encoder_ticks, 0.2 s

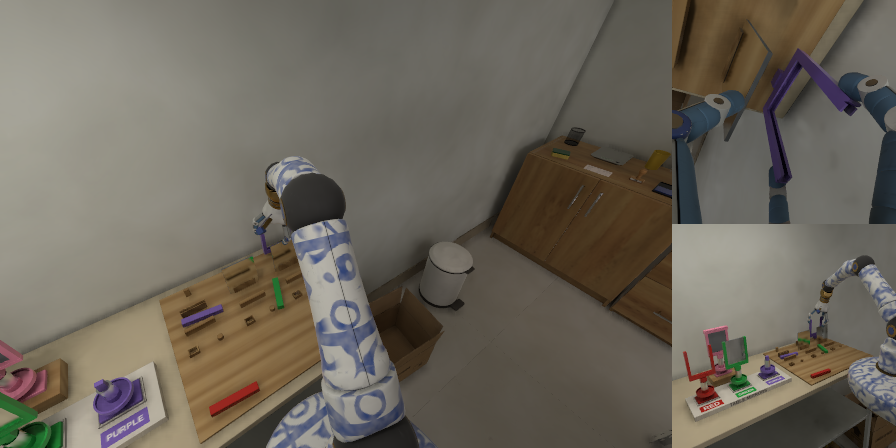R joints 17 44 1 74 6 44 -19, 681 -156 1005, 32 -1 -95, 95 -1 32, 97, tips 0 -46 147, 57 24 147, -57 24 147. Torso joints 584. Base. Camera 9 101 1618, 62 -45 -65, -59 -81 0
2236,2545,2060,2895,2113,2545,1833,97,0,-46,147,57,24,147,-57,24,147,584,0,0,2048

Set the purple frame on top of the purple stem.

2234,2530,2058,2885,2111,2572,1837,113,0,-68,146,56,34,147,-55,34,147,584,0,0,2048
